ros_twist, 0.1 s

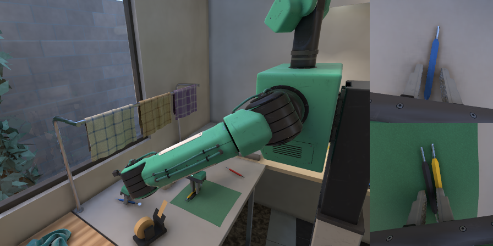R 468 37 27, -1 0 -100, 100 1 -1, 17. L 728 272 16, 36 10 -93, 28 -96 0, 28. Base. Camera -40 773 730, 56 -75 -34, -81 -58 -5

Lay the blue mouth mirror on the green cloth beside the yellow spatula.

right_twist: {linear: {x: 0.000, y: 0.000, z: 0.000}, angular: {x: 0.00, y: 0.00, z: 0.00}}
right_gripper: {position: 0.017}
left_twist: {linear: {x: -0.004, y: 0.002, z: -0.011}, angular: {x: 0.00, y: 0.00, z: 0.00}}
left_gripper: {position: 0.028}
cmd_vel: {linear: {x: 0.000, y: 0.000}, angular: {z: 0.00}}
